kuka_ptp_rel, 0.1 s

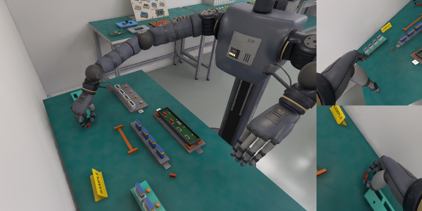R joints 74 35 -81 47 85 -44 -7, 740 -312 24, 0 0 -100, 96 29 0, 16, tips 15 25 124, 16 69 126, 6 44 74, -10 40 66, -22 39 59. L joints 64 66 -45 120 70 -83 34, 504 276 225, 0 0 -100, -97 22 0, 96, tips 15 12 123, 21 -106 124, 4 -106 125, -13 -107 122, -28 -104 102. Torso joints 647. Base. Camera 919 356 646, -51 -57 -64, -75 66 1

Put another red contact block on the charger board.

R: PTP_REL {A1 -0.17, A2 -0.11, A3 0.07, A4 -0.23, A5 0.05, A6 0.14, A7 -0.20}
R: GRIP(15.6)
